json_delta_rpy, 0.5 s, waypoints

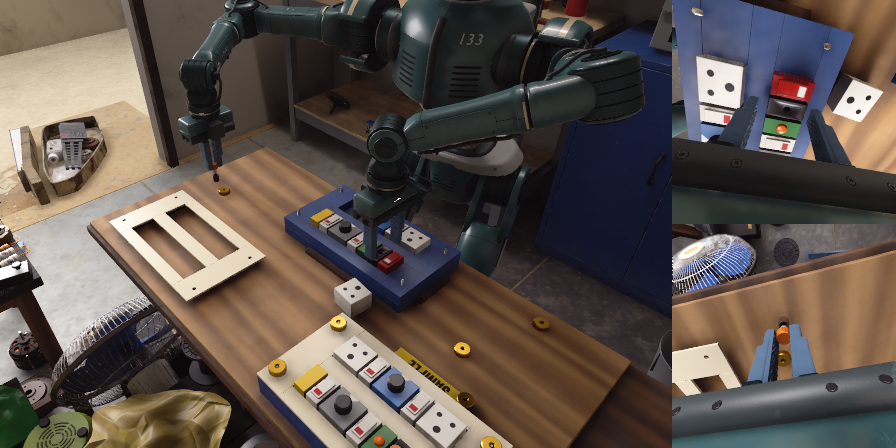R 401 -404 62, 1 0 -100, -98 20 0, 14. L 451 83 86, 1 2 -100, 98 -20 1, 56. Base. Camera 1070 424 672, -64 -46 -61, -58 81 0

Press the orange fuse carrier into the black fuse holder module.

{"right": {"position": {"x": 8.4, "y": 82.0, "z": 59.1}, "grip": 0.00}, "left": {"position": {"x": -50.1, "y": 103.3, "z": 32.6}, "rotation": {"roll": -0.3, "pitch": 0.3, "yaw": 0.1}}}
